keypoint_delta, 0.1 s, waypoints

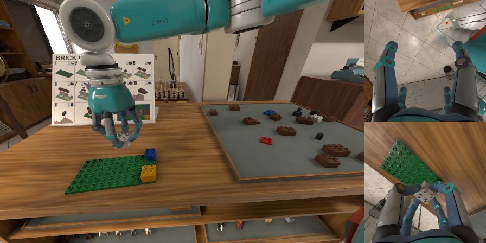R -143 178 257, 2 100 -1, 99 -1 12, 25, tips 0 -19 122, 19 0 122, 0 19 122, -19 0 122. L -399 -209 -93, 0 100 0, 82 0 58, 126, tips 0 73 123, 73 0 123, 0 -73 123, -73 0 123. Base. Head -35 28. Camera 1098, 0 46 89, 100 0 0

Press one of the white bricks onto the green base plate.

R460510480514500503486500497t500528481i462500469m500461469r539500468 L500500500499501501499501501 B499500501 E505500
